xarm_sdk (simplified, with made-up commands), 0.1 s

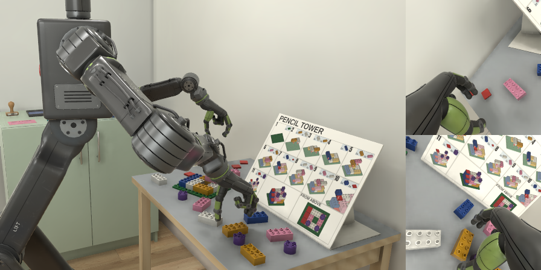R 408 -198 58, -1 0 -100, 98 21 -1, 78, tips 15 0 124, 24 93 125, 6 93 125, -9 40 66, -21 39 59. L 503 317 145, 1 0 -100, -99 10 -1, 46, tips 15 -16 124, 24 -78 125, 6 -77 125, -10 -40 66, -22 -39 59. Base. Camera 68 -1175 549, 24 94 -26, 97 -24 3
right.set_servo_cartesian([408.0, -197.6, 57.5, -179.6, -0.2, 101.9])
right.set_gripper_position(689)
right.move_thumb(14.8, 0.4, 124.2)
right.move_index(23.7, 93.2, 125.5)
right.move_middle(6.2, 93.3, 125.3)
right.move_ring(-9.5, 39.8, 65.6)
right.move_little(-20.9, 38.9, 59.3)
left.set_servo_cartesian([502.7, 317.2, 144.8, -179.6, 0.1, -95.8])
left.set_gripper_position(411)
left.move_thumb(14.7, -15.9, 124.0)
left.move_index(23.5, -77.6, 124.8)
left.move_middle(6.2, -77.2, 124.8)
left.move_ring(-9.8, -39.9, 66.0)
left.move_little(-21.7, -39.1, 59.2)
base.move(0.0, 0.0, 0.0)

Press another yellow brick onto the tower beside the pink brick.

right.set_servo_cartesian([408.0, -197.7, 57.4, -179.6, -0.2, 101.9])
right.set_gripper_position(686)
right.move_thumb(14.8, 0.5, 124.3)
right.move_index(23.6, 92.9, 125.4)
right.move_middle(6.1, 93.5, 125.3)
right.move_ring(-9.5, 39.8, 64.8)
right.move_little(-21.5, 39.1, 58.9)
left.set_servo_cartesian([502.4, 316.6, 144.3, -179.6, 0.1, -95.8])
left.set_gripper_position(408)
left.move_thumb(14.7, -16.2, 124.0)
left.move_index(23.5, -77.4, 124.8)
left.move_middle(6.2, -77.8, 124.8)
left.move_ring(-9.8, -39.9, 66.1)
left.move_little(-21.5, -39.1, 59.3)
